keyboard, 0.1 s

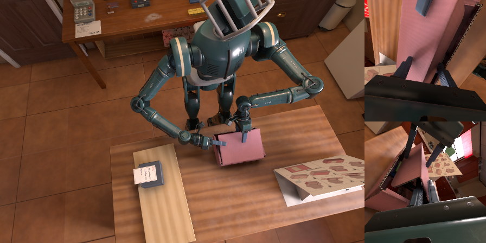R 197 1005 299, 98 14 -12, 9 -93 -35, 14. L 293 1008 343, 11 89 -45, -22 47 86, 64. Base. Camera 1984, -2 92 39, 100 2 0

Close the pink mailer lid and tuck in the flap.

R> a4 w1 z6 L> a1 i2 j1 z5
